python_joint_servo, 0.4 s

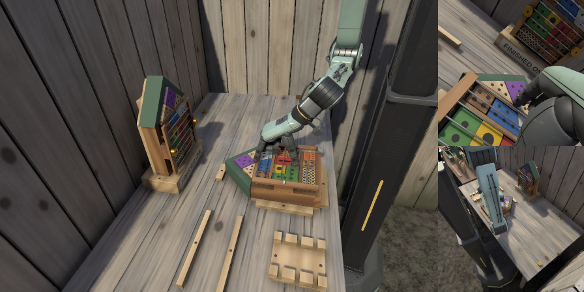R joints -87 -23 121 -36 -89 74, 209 262 97, 0 0 -100, 98 18 0, 74, tips 19 -7 149, 19 120 150, 8 52 87, -13 49 77. Torso joints 831. Base. Camera 39 884 637, 42 -69 -59, -89 -45 -10
arm.servo_j([-1.514, -0.396, 2.111, -0.620, -1.545, 1.297])
arm.gripper.move(0.074)
arm.move_thumb(0.019, -0.007, 0.149)
arm.move_index(0.019, 0.120, 0.150)
arm.move_middle(0.008, 0.052, 0.087)
arm.move_ring(-0.013, 0.049, 0.077)
torso.move(0.831)
base.move(0.000, 0.000, 0.000)

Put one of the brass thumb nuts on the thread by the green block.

arm.servo_j([-1.513, -0.393, 2.161, -0.620, -1.587, 1.266])
arm.move_middle(0.007, 0.052, 0.089)
arm.move_ring(-0.013, 0.048, 0.079)
